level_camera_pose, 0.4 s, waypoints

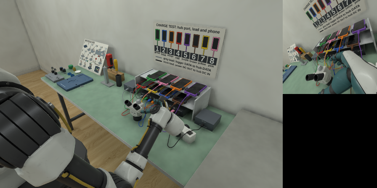R 23 506 696, -73 35 58, 63 1 78, 94, tips 15 -8 124, 21 101 125, 4 101 125, -13 102 122, -27 97 106. Base. Camera 1442, -2 52 85, 100 4 0
R506626424427535558563501578094t500500500i500500500m500500500r500500500l500500500 B500500500

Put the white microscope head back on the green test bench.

R506621419427537557562500579094l499503498
